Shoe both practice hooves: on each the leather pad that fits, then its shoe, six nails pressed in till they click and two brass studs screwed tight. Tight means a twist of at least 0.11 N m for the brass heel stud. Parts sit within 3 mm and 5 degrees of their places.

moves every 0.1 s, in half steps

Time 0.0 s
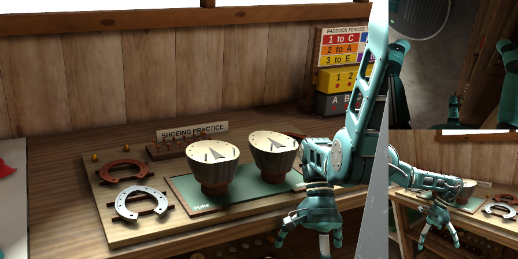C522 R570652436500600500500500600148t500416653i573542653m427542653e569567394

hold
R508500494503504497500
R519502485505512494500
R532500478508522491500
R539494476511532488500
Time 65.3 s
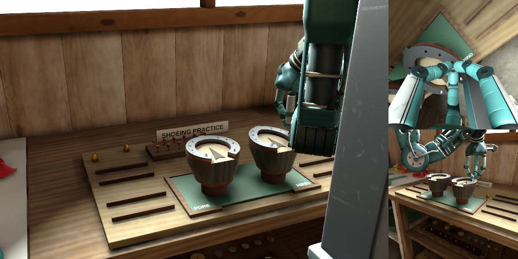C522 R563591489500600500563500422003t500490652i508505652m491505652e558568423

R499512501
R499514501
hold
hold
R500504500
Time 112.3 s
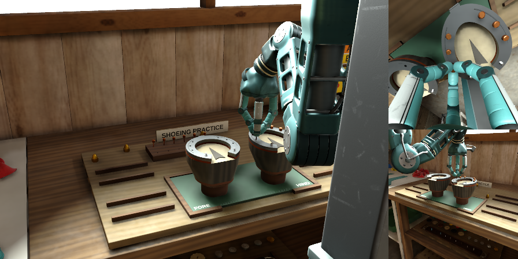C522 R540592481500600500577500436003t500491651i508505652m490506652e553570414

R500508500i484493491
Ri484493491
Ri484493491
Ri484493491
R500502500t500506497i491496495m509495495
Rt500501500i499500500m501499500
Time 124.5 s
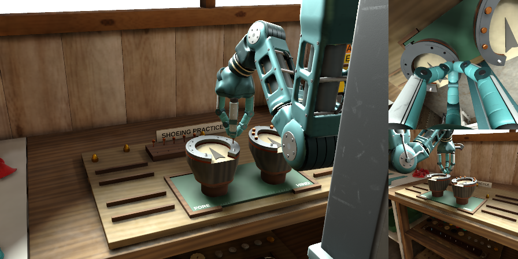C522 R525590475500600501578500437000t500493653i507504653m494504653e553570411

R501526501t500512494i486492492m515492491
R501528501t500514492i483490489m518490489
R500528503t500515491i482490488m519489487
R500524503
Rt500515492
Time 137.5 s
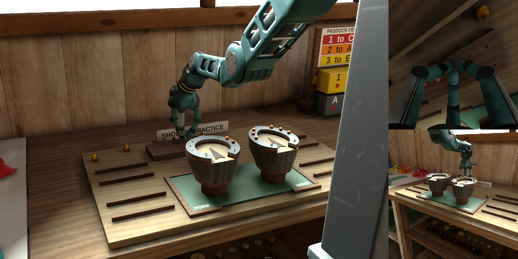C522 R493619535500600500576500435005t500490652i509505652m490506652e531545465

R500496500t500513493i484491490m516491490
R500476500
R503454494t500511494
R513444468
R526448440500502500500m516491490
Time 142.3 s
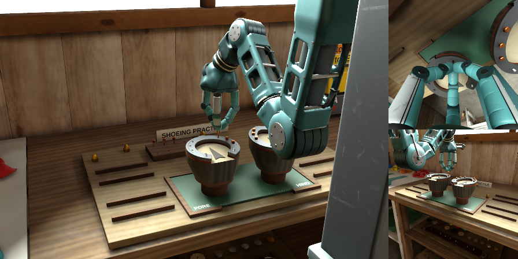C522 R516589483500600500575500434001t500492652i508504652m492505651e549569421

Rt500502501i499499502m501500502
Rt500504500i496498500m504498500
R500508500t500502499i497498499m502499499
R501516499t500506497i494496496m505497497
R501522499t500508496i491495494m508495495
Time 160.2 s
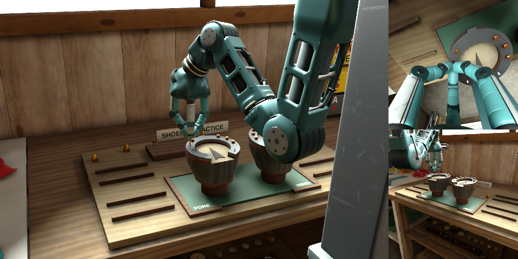C522 R498590471500600501588500453001t500491652i507504653m492504652e546569418

R500516500t500504500i497498500m504498500
R501522499t500503499i496498498m504498498
R501526499499500499500t500505496i491495494m508495495
R500528500
R499524501i492495495m507496496
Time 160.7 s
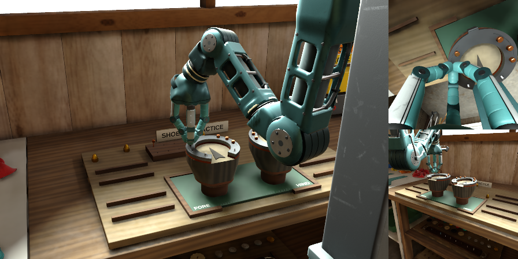C522 R498593470500600500588500453000t500492652i506504653m493504652e548569417

R500518500
hold
hold
hold
R495494509t500502499i496498498m504498498
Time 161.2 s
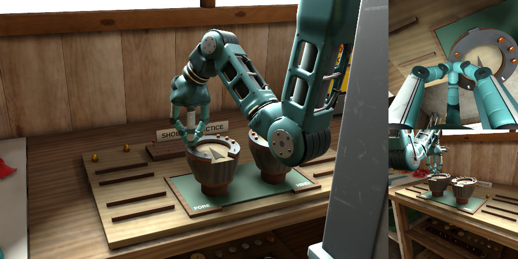C522 R498594470500600501588501453000t500492652i506504652m493504652e548569416

R488478522499502499500t500499500i499500500m501500500
R471486555500508500500t500498500i503502500m498501500
R459508582500512500500t500492500i508504500m493504500
R451528597500514500500t500493500
R450536598500514500500i506503500
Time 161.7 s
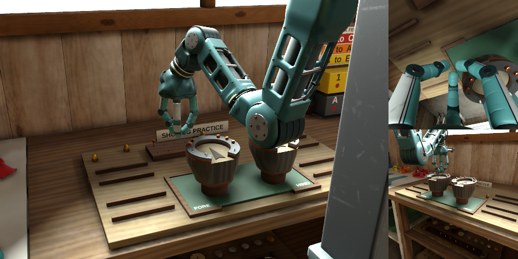C522 R489595487500600499584499446014t500484652i513507653m487507652e540566428

R448540599501516501500
R448542599501516501500
R450544598501514501500
R450544598501514501500
R454540594504514501500
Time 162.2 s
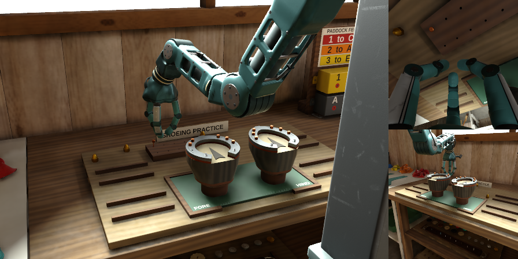C522 R476606512501600499576499435017t500483652i515508653m486508652e528557446

R456536588504514501500
R464530571501510501500
R473522552501508501500
R485512527
hold
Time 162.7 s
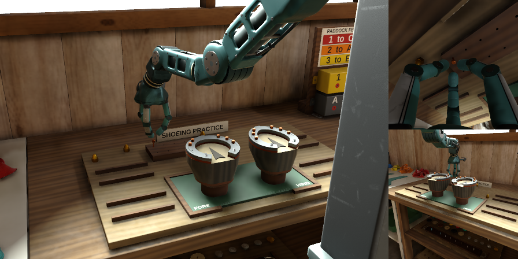C522 R470612526500600499571499430017t500483652i515509653m486508652e519543460

hold
hold
R500508500
R501518501
R501526501
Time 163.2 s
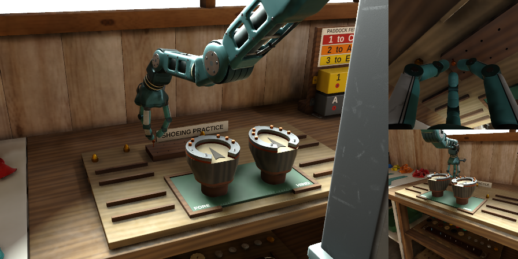C522 R470614526500600500571500430017t500483652i515509653m486508652e519543460

R500526500t500502500i497499500m502499500
R501522499t500504500i496497500m504497500
R501514499t500504500
R500508500t500504500i495497500m505497500
Rt500504500i495497500m505497500
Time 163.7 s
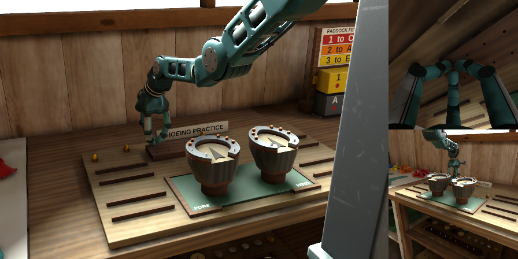C522 R470618526500600500571500430007t500488652i510506653m490506653e518542461

R500502500t500504501i495497500m505497500
Rt500503498i495497497m505497497
Rt500507495i489494492m511494492
Rt500512492i484491488m516491488
hold
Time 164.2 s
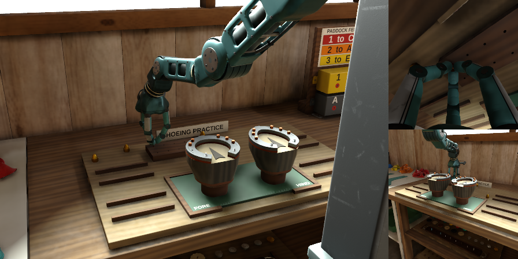C522 R470619526500600500571500430003t500489651i508505652m492505652e518542461

hold
R501476499
R503452494
R513444471501496501500
R525450447500492500500
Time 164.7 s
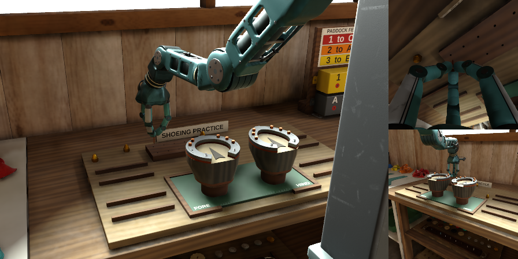C522 R471610522499600501573501431003t500489651i508505652m492505652e521547457

R537456425499488499500
R541452415499486499500
R545454405499486499500
R546454404500486500500
R548454402499484499500
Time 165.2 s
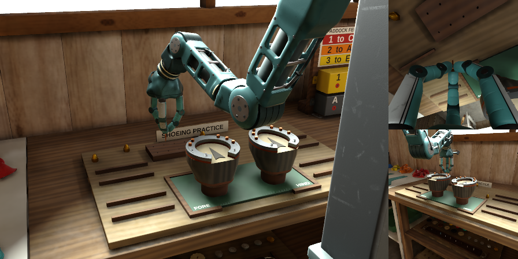C522 R482598500499600501580502440003t500489651i508505652m492505652e532561439

R545454402499484499500
R545454402499484499500
R545454402497484500500
R545458405496486499500
R545468408497486497500
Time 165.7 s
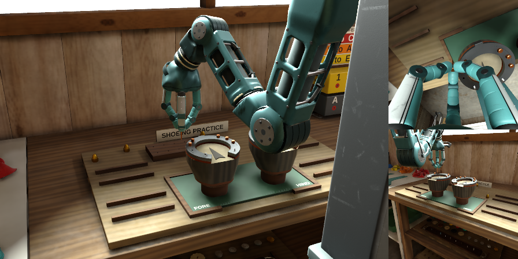C522 R494586475499600501587501451003t500489651i508505652m492505652e541567425

R540486419499488499500
R528504438499490499500
R516512463
R507508484499496499500
hold
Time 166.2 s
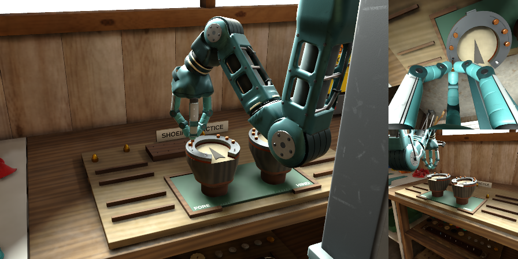C522 R500586464500600501590501456003t500489651i508505652m492505652e548569416

hold
hold
hold
R501502499
R501506501
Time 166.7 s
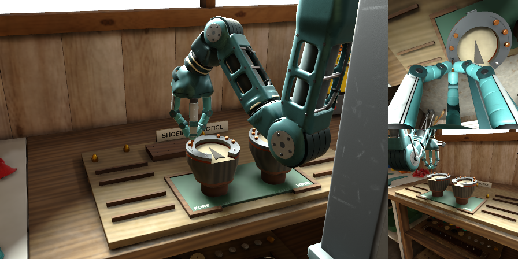C522 R500587464500600500590500457003t500489651i508505652m492505652e548569416

R501510501
R500512500
R500512500
R500512500
R500512500
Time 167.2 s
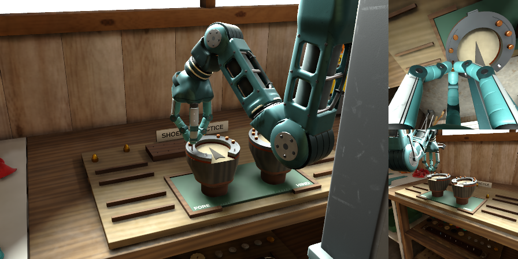C522 R500590464500600500590500457003t500489651i508505652m492505652e549569414

R500512500
R499512501i486491490m514490490
R499512501i486491490m514490490
R500514500i486491491m514490490
Ri486491491m514490491
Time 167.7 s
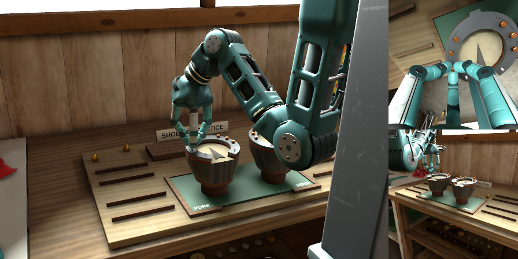C522 R500593464500600500590500457003t500490651i508505652m492505652e550570413

R500506500i486491491m514490491
Ri486491491m514490490
Ri486491491m514490490
R499502501t500509495i489492493m512492492
Rt500503499i496497498m505497498
R499500501t500499500i501500500m499500500
Rt500499500
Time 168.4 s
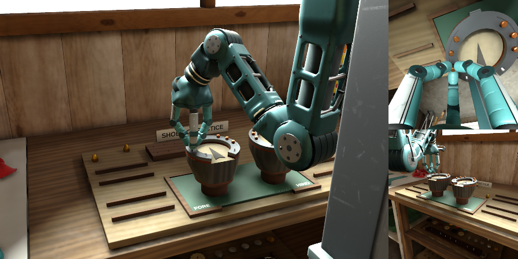C522 R499593464500600500590500457006t500488652i510506652m491505652e550570413

R499498501t500498500i501501500m499501500
R500492500
R500486500t500500501i499499499m502499499
R500482500t500505498i493496496m508496496
R500484500t500510495i487493492m513492492
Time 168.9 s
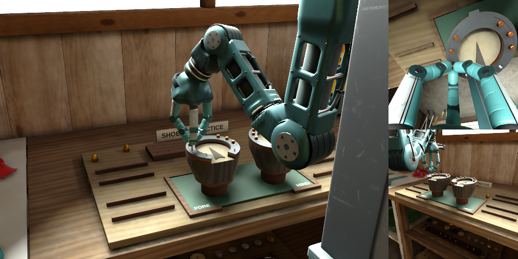C522 R499590464500600500590500457001t500490651i507504650m493504651e549569414

R500490500t500512494i486492491m515491491
R500498500t500509496
Rt500496503i503502503m497502503
R500504500t500500502i500500503m501500502
R500510500t500502501
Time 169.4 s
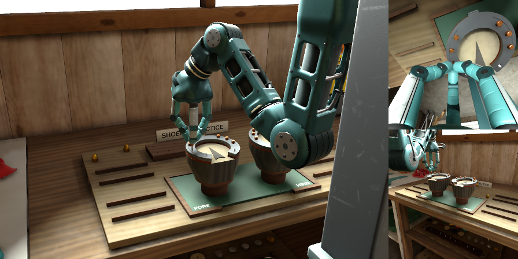C522 R499590464500600500590500457002t500490652i508505653m493504653e549569414

R500518500t500504500i497498500m504498500
R500522500m502499500
R500526500t500504497i493496496m506496496
R501526501t500505496i492495495m508496495
R500524503t500506497i491495495m508495496
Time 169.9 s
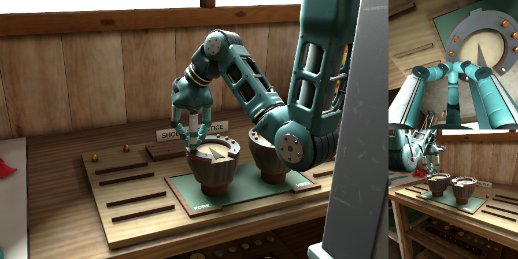C522 R499594464500600500590501457000t500492652i507504653m494504652e551570412

R499518501
hold
hold
hold
R504496507t500504498i493496496m506496497
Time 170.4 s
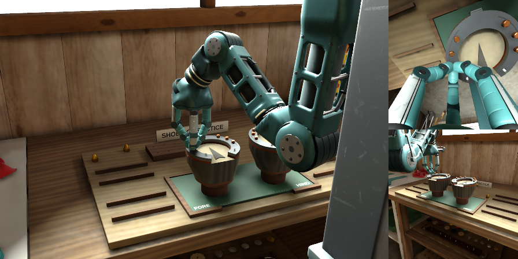C522 R499593464499600501590501457000t500492652i507504653m494504652e551570412

R515478516t500497499i501500498m499501499
R537476543t500488500i510506500m490506500
R560486564t500485500i513508500m486508500
R578496575
R582496579500498500500
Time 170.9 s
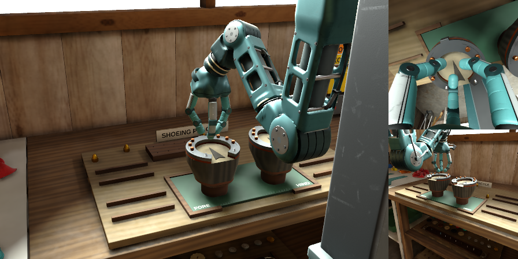C522 R512590478499600500590501457028t500477652i519511652m481511652e549569418

R581498581
R578502581500498500500
R578504581499498499500
R578504581
R579506579501498499500
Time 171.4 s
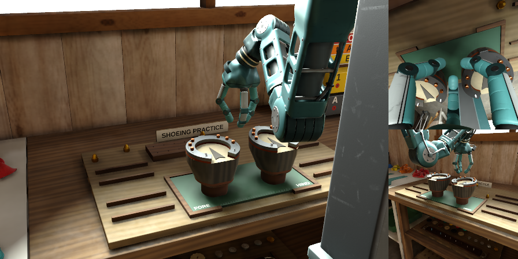C522 R532591498499600499591500458031t500476652i520512652m480512652e551566433

R579508579
R576516577501498499500
R573526574
R563552564
R553574555
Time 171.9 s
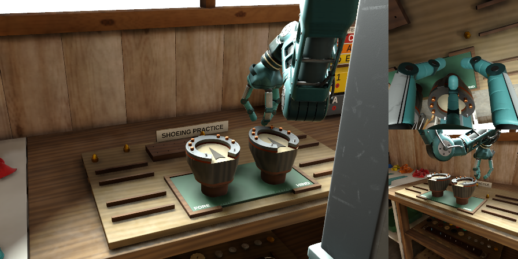C522 R551599517499600499591500460031t500476652i520512652m480512652e558561447

R544586544501498499500
R538582538
R529564530
R521546522
R510524512
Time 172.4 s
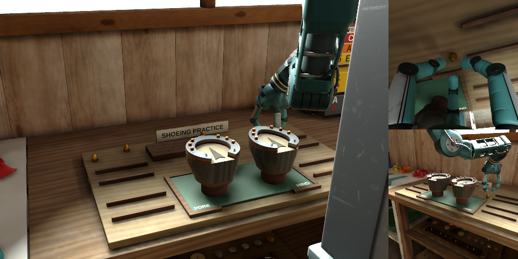C522 R559616525500600499592500460031t500476652i520512652m480512652e562557453

R503508503
hold
hold
hold
hold
R497508500500494500500t500501499i498499499m502499499
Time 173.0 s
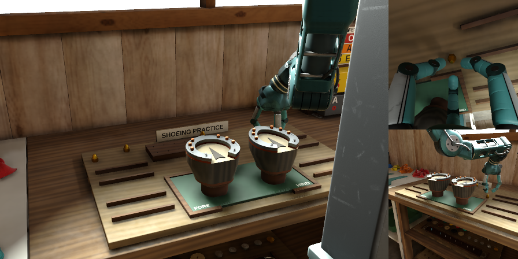C522 R559616525500600500592500460031t500476652i520512652m479512652e562557453

R496518499500490500500t500505498i493496497m507496497
R496530499500490500500t500501500i498499499m502499499
R497538500501492501500t500505498i493496497m507496497
R499538501t500501502i500500502m500500502
R500530500t500507501i495497502m505497502
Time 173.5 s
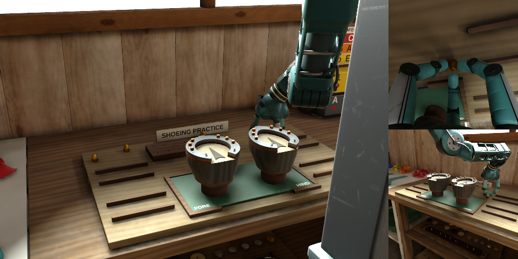C522 R558623525500600500594500467018t500481651i514508650m485508650e563556455

R501518499500500500500t500505501i498499501m502499501
Rt500511495i486492493m514492493
R500500500t500518489i475486482m525486482
Rt500524484i469482474m531482474
Ri470483475m530483475
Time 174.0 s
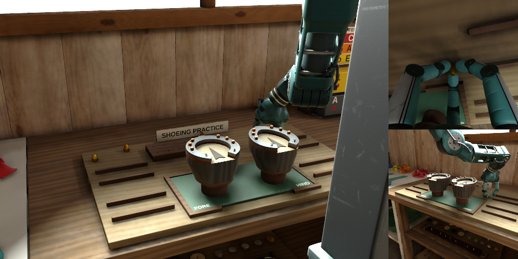C522 R558626525500600500594500467011t500486651i512507651m488507651e563555455

Rm530483476
R500496500t500522486
R494476500500498500500
R486456500500494500500
R458448501500482500500
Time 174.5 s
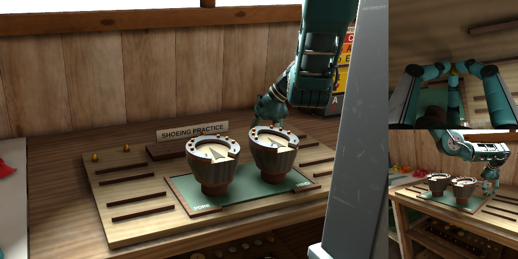C522 R557621525500600500595500469011t500487650i512507651m488507651e562556455

R429452502500470500500
R412454503499462499500
R411454504499460499500
R410456506499460501500
R410456503499460501500
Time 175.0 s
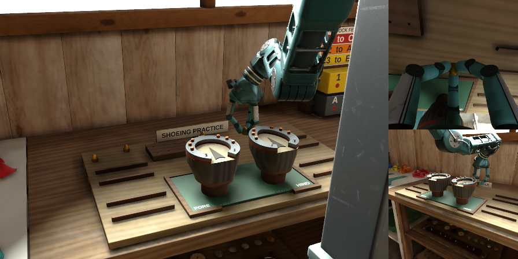C522 R537609526500600500600500499006t500488650i509505650m490506650e554553460

R411456502499460501500
R412454503500460500500
R411456504500462500500
R410454503499462501500
R410456503499460501500
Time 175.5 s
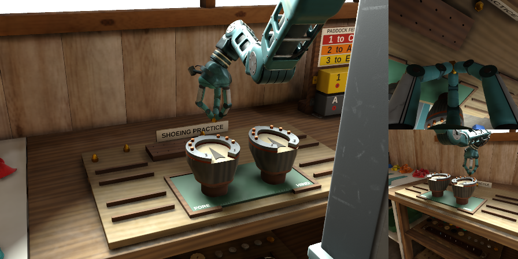C522 R514598527500600500594500534005t500490649i509505650m490506650e542545468

R411456504500460500500
R414456504500462500500
R421458503499466501500
R438468502499472501500
R458478501500480500500
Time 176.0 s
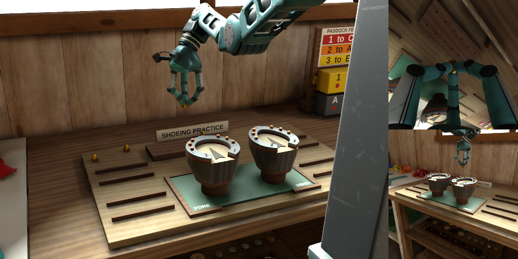C522 R493587527500600499579500562006t500489649i510506649m490506650e529530477

R479488499t500518488i474485479m527485478
Rt500515491i478487484m523487483
R500500500500500503500t500511494i482490488m518490487
Rt500507497i487493492m514492492
Rt500503499i492495495m509495495
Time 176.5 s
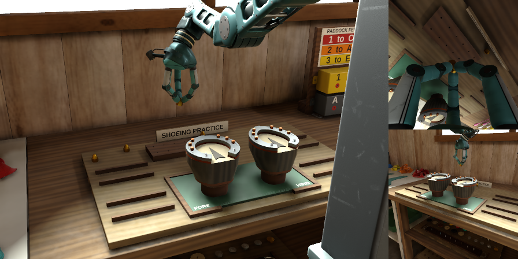C522 R490586527499600500576501565007t500489649i510506650m489506650e527528478

hold
B494500501
Rt500505497i490494495m511494494 B482500504
Rt500506497i489494494m512493493 B469500507
Rt500507496i488493493m513493492 B457500509
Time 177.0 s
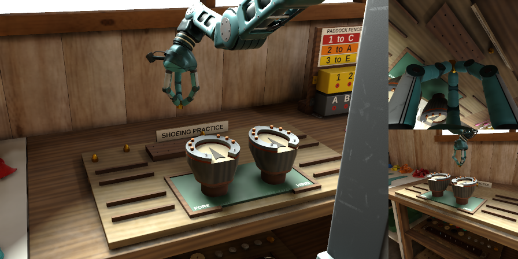C522 R491587523500600499576501566008t500488650i510506651m489506651e529528472

Rt500508496i487493492 B447499511
Rt500508495i486492491m514492491 B439499513
R501496496t500509495i485492490m515491490 B434499514
Rt500510495i484491490m516490489 B432499512
Rt500510494i484491489m517490488 B432499513
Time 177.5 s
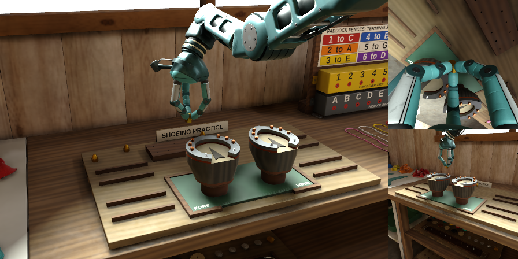C522 R498586490499600500572501569007t500489649i510506650m489506651e538528442

B435499513
Ri484491489 B440499512
Rm517490489 B449499510
B459500507
B471500505
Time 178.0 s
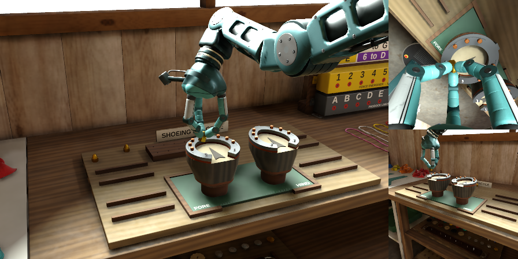C522 R506585460499600500570500572007t500489649i510506650m489506650e548528415

R497506509499500499500 B484500503
hold
hold
hold
hold
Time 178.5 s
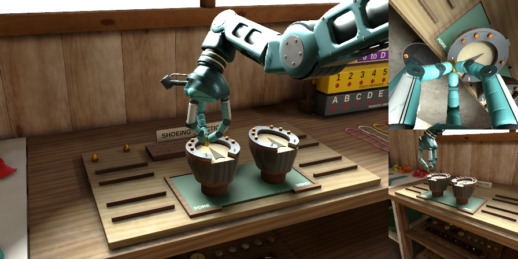C522 R507586457500600499569500572007t500489649i510506650m489506650e549528411

hold
hold
R503500500500508500500
R504504507500516500500
R507506510500524500500
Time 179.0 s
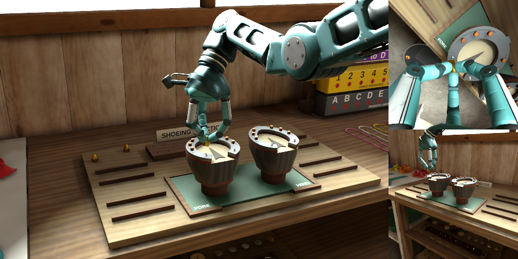C522 R508586457500600499573500568007t500489649i510506650m489506650e550529411

R510504510501530499500
R514506508501534499500
R514504508501536501500
R513506509501536501500
R512506511500536500500
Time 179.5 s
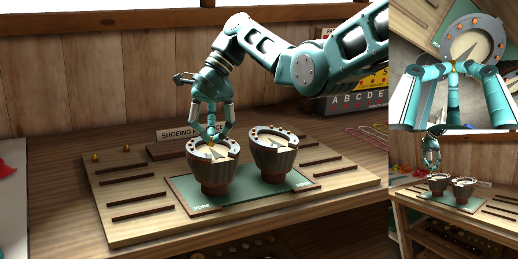C522 R511588460500600500590500544007t500489649i510506650m489506650e554535408

R512506514500536500500
R512506511500536500500
R512506511500536500500
R513506509500536500500
R513508509501534501500
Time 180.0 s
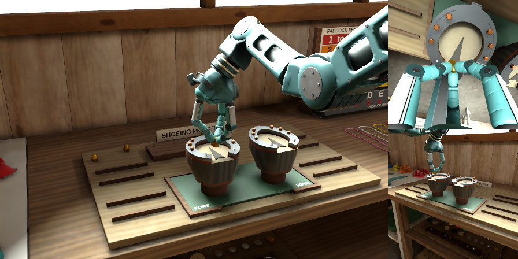C522 R514589463500600500599500514007t500489649i510506650m489506650e557540405

R509514508503530500500
R506524505501518499500
R503530503500508500500
R501524499
R500514500t500508496i487494493m513493492
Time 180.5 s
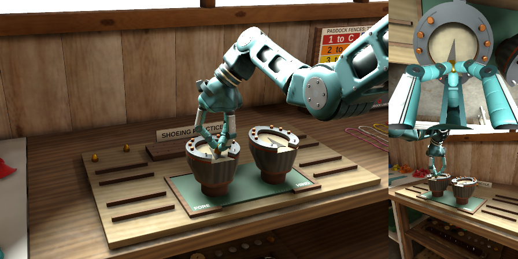C522 R515595464500600500600500499007t500489649i510506650m489506650e558543403

R500504500500500500500t500503499i496498498m505497498
Rt500499500i501500500m499500500
Rt500499500
Rt500498499i501501499m499501499
Rt500498500i502501500m498501500
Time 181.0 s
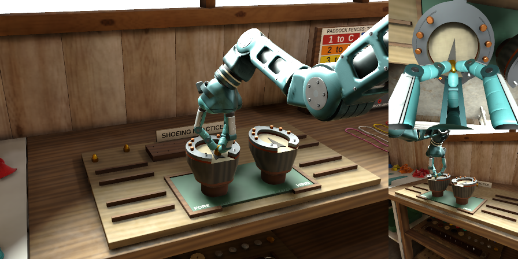C522 R515595464500600500600500498011t500487650i512507650m487507651e558543403

Rt500497500i502501500m498501500
hold
R500500500t500498501i503502501m497501501
R496504502t500497502i504502501m497502501
R493510502t500496502i504502501m496502501
